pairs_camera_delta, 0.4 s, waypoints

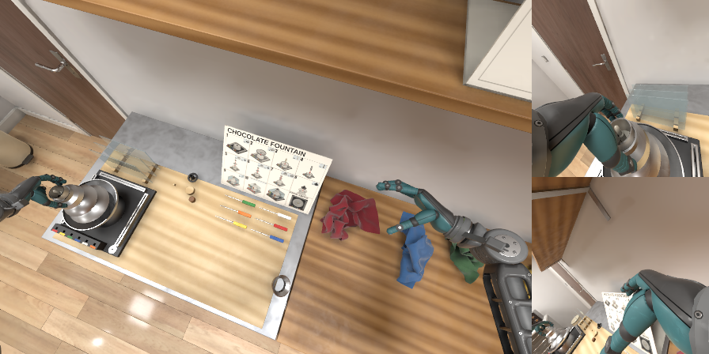R 308 77 573, -94 14 31, -2 -93 36, 96, tips 15 -12 123, 21 106 124, 4 106 125, -13 107 122. L -684 56 752, 20 27 94, 42 85 -33, 73, tips 15 -3 125, 24 -91 126, 6 -90 126, -10 -41 66. Base. Head 0 68. Camera 985, 0 -37 -93

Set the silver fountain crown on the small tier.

R: position x=+0 y=+0 z=+0 thumb thumb_x=+0 thumb_y=+0 thumb_z=+0 | L: position x=+12 y=-10 z=-32 rotation rx=+0.0 ry=-0.3 rz=+0.6 grip=+22 thumb thumb_x=+0 thumb_y=+11 thumb_z=+0 index index_x=+0 index_y=-12 index_z=+0 middle middle_x=+0 middle_y=-12 middle_z=+0 ring ring_x=+0 ring_y=+0 ring_z=+0 | base forward=+0 left=+0 turn_left=+0.0 | head pan=-0.2 tilt=+0.0
